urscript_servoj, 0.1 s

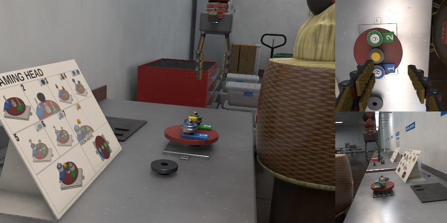R joints -10 -9 37 127 0 23 101, 348 56 240, 1 0 -100, -100 1 -1, 60. Torso joints 410. Camera 264 1150 373, 19 -95 -23, -98 -20 5
servoj([-0.1746, -0.1505, 0.6521, 2.2188, -0.0056, 0.4079, 1.7602])
rq_move(140)
set_torso([0.410])

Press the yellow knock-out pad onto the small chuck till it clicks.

servoj([-0.1735, -0.1583, 0.6428, 2.2236, -0.0049, 0.4272, 1.7584])
